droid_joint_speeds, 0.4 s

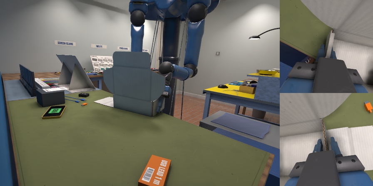R joints -24 -5 104 -15 -66 26, 499 -83 25, 58 0 -81, 0 -100 0, 30. L joints -13 -4 104 -6 -72 13, 511 140 24, 49 0 -87, 0 -100 0, 15. Torso joints 695. Base. Camera 1169 379 272, -87 -44 -23, -46 89 4

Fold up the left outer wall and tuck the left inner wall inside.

[-0.07, -0.13, 0.65, 0.01, -0.52, -0.08, 0.58, -0.01, -0.01, 0.14, 0.00, -0.12, -0.01, 0.86, 0.001, 0.000, 0.000, 0.000]
